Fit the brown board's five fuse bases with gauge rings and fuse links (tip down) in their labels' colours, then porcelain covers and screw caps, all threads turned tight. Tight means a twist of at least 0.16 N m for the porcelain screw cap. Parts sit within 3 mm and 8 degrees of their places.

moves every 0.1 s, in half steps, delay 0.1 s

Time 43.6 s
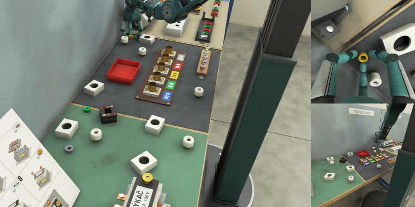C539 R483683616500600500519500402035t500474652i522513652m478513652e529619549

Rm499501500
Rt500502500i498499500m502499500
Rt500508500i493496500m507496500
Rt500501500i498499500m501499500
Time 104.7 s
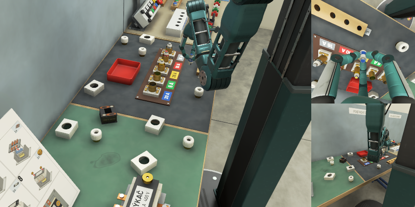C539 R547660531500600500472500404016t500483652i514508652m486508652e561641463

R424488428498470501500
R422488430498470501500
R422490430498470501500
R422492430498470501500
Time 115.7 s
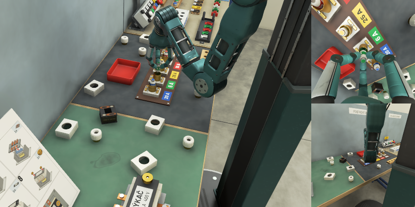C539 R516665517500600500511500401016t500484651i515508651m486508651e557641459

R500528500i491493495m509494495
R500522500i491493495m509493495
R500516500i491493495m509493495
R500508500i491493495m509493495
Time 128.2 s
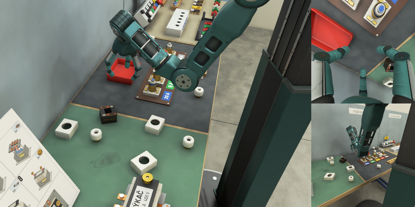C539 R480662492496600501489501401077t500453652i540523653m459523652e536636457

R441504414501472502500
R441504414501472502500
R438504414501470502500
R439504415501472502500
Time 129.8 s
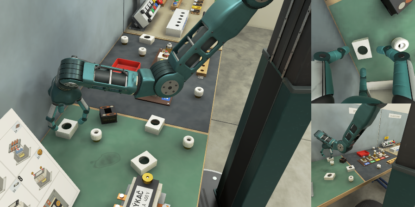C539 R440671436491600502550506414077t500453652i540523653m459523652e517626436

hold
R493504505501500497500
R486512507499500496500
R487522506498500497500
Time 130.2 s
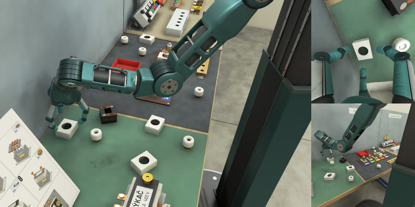C539 R439672437493600502550505414077t500453652i540523653m459523652e515624436

R494532502499500498500
R498534501
R500528500
R500518500
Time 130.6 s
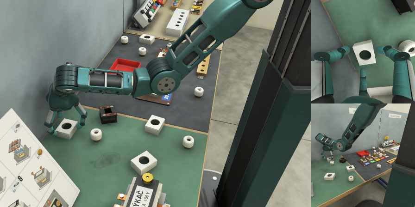C539 R438679437494600502550504414077t500453652i540523653m459523652e515624436

R500510500
R500506500
hold
hold
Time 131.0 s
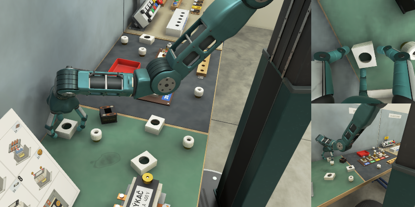C539 R438680437494600502550504414077t500453652i540523653m459523652e515624436

hold
Rt500505500i495497500m505497500
Rt500511500i490494500m510494500
Rt500512500i490494500m510494500
Rt500504500i497498500m503498500
Rt500502499i495497498m504498499
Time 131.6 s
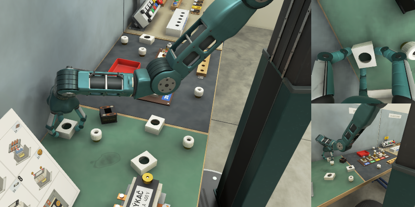C539 R438680437494600502550504414059t500462652i533519653m467519652e515624436

Rt500506498i490494496m509495497
Rt500510497i486492495m513493496
Rm510494497
R501490502t500511497i486492496m510494497
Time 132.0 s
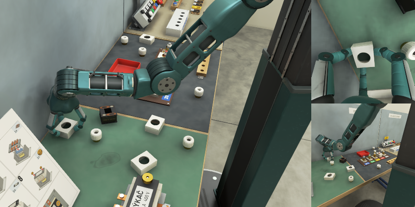C539 R438680437494600502550504414054t500464651i531518651m471517651e515624436

R502476503t500510498
R514466520500506500500
R532458546499514498500i486491496
R545458569499522498500i486491496
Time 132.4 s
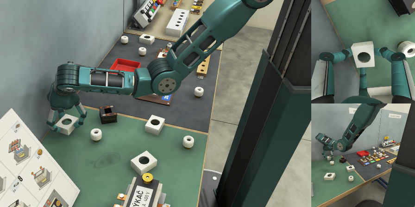C539 R440675440494600502548504412053t500464652i532518652m471517651e517626438

R553462580499526498500
R556468585499528498500
R557474587501528497500
R557476590502528499500
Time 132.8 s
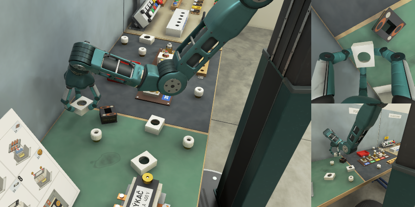C539 R452667458495600501529503404053t500465652i532518652m471517651e524631446

R557478590502528499500i486490495
R557480587501528497500i486490495
R558480588501528497500i486490495
R558482588501530497500i486490495
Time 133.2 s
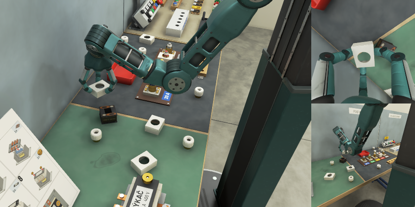C539 R465662477496600503509503400053t500465652i532518652m471517651e529633453

R558482588502530499500i486490495
R557482590500528500500i486490495
R558484588500528500500i486490495
R558484588502528499500i486490495
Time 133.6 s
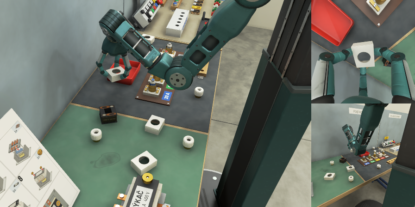C539 R478658497497600503486502401053t500465652i532518652m471517651e532634461

R558484588501528497500i486489495
R557484590501530497500i487489496m509495498
R556486588502530499500i487489495
R558486588502528499500i487489495
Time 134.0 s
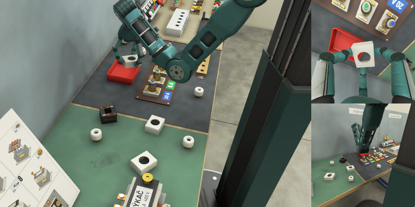C539 R490655517498600503465502407053t500465652i532518652m471517651e533632470

R558486588502528499500i487489495
R558488588502528499500i487489495m509496497
R558490588502528499500i487489495m509496497
R558490588503528501500i487489495m509496497
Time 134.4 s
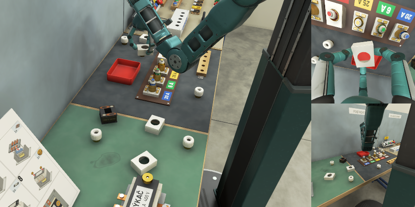C539 R503652537499600504445503416053t500465652i532518652m471517652e535629482

R557492590503530501500i487489495m509496497
R557496590502530499500i487489495m509496497
R560498590502528499500i487488495m509496497
R558504588503528501500i487488495m509496497
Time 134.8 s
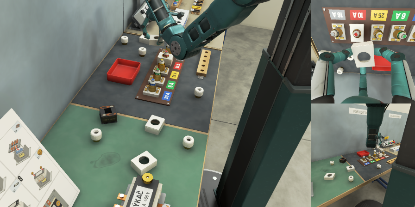C539 R516651556500600504428503430053t500465652i532518652m471517652e537623494

R556512585503528501500i487488495m509496497
R548522574502524499500i486488495m509496497
R536532556502518499500t500510497i486488495m508496497
R522534531503510501500i486488495m508496498
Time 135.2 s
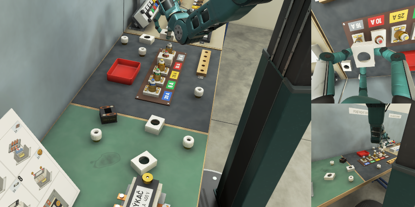C539 R528655574501600505416504446053t500464652i532518652m471516652e540615505

R509528513503504501500i487488495m508497498
R501518502i487488495m508497498
Ri487488495m508497497
Ri487488495m508497497
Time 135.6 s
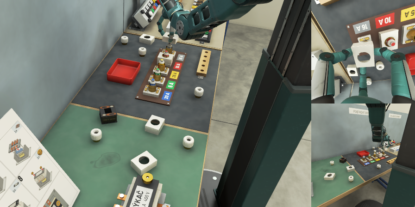C539 R530660577501600506414504448053t500465652i532518652m471517652e541615505

Ri487488495m508497498
R499500498i487488495m508497498
R499502498500498500500i487488495m508497498
R498504497500494500500i487488495m508497498
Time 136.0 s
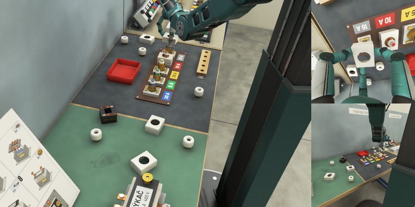C539 R530660577501600506415504448053t500465652i532518652m471517651e541615505

R497510495500488500500i487488495m508497498
R497520495502484499500i487488495m508497498
R498534497502486499500i487488495m508497498
R501548497500492500500i487488495m508497498
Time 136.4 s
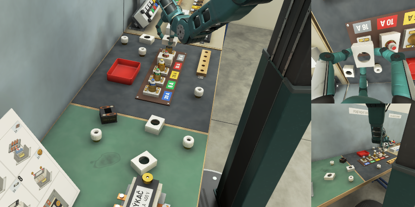C539 R529665576501600506420505440053t500465652i532518652m471517651e542618502

R500548500i487488495m508497498
R500542500i487488495m507497498
R500530500i487488495m507497498
R502518499i487488495m507498498
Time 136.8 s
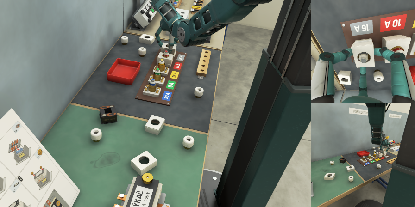C539 R529674576501600506421505439053t500465652i532518652m471517651e542619502

R502508499i487488495m507498498
Ri487487495m507498498
R500500500i488487495m507498498
Ri488487495m507498498
Ri488487495m507498498
Rt500505498i494494498m504499499
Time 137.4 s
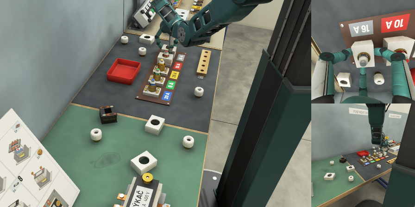C539 R529675576501600506421505439053t500465652i532518652m471517651e542619502

R500500500500498500500t500501500i500500501m500500501
Rt500499500i501500500m499500500
R500500500500502500500t500498500i501501500m498501500
Rt500498500i501501500
R500498500t500498500i502501500m497502500
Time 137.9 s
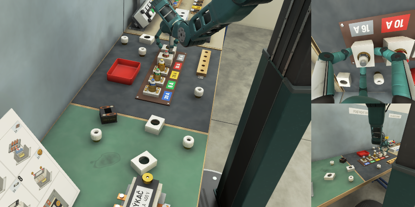C539 R529675576501600506421504439058t500462652i533519652m470517652e542619502

R499490498t500492500i507504500m491505500
R499476498i507504500m491505501
R497458492500498500500t500493501
R490438482500494500500m496502501
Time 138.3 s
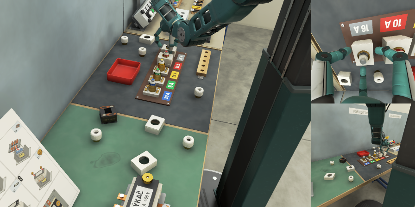C539 R529672576501600506421504439073t500455652i539523652m462522652e542619501

R479436459499488498500m498501500
R466450429499480498500
R458472407499474498500
R456488397496472498500
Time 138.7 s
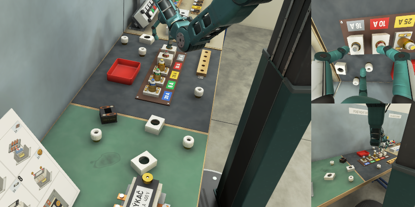C539 R523660564501600507428505430077t500453653i541523652m459523653e541626492

R457500396496470498500
R460504396496468498500
R464506394497468499500
R465506393497468499500
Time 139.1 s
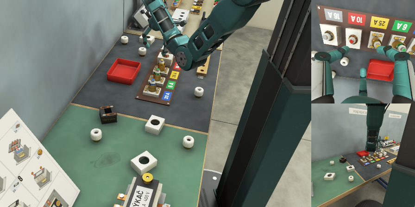C539 R514659542501600505446505416077t500453653i541523652m459523652e542634476

R470504392497468499500
R472504393497468499500
R474506392496466498500
R477506392496464498500
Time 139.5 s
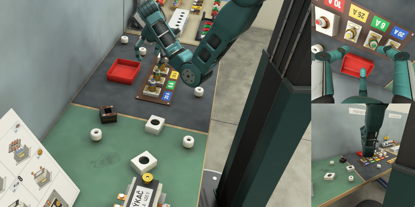C539 R508660518501600505469505405077t500453653i541523652m459523652e547639463

R480504393497464499500
R481504392497464499500
R484504392497462499500
R486504395497462499500
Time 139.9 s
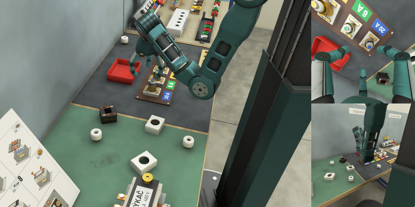C539 R504661494501600504496504400077t500453653i541523652m459524652e554641453

R490506400497462499500
R492506404497462499500
R493504405497462499500
R494504407497462499500
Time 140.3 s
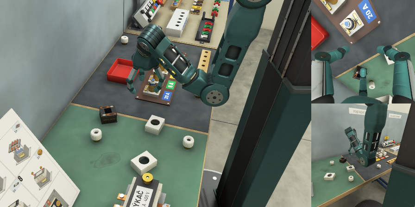C539 R502662472501600504525503403077t500453653i541523652m459524652e561642448

R495504409497462499500
R498504409496462498500
R499504411496462498500
R500504412496462501500
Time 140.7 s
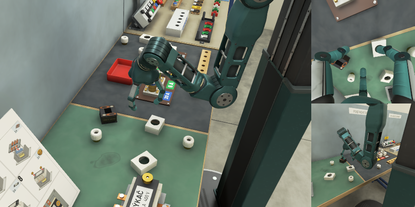C539 R502663452501600503552502415077t500453653i541523652m459524652e564642447

R503504413496462501500
R505504412497462499500
R505504412497462499500
R505504412497462499500
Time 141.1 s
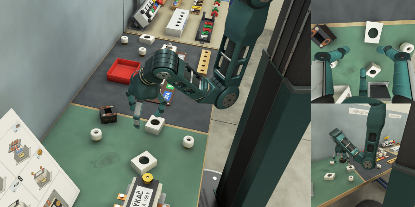C539 R503663433500600502575501433077t500453653i541523652m459524652e563642446

R508506412497462499500
R509508411497462499500
R510514420497466499500
R510520433497472499500
